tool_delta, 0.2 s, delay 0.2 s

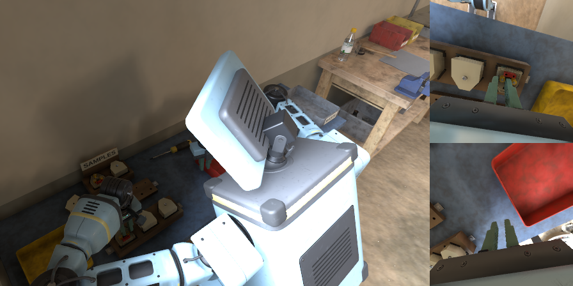R 24 875 805, 0 100 -1, 92 0 40, 15. L -225 910 537, 2 100 0, -74 1 -67, 15. Base. Camera 973, 5 68 73, 100 -7 0

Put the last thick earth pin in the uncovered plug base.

R500500500 L443494477499500500507
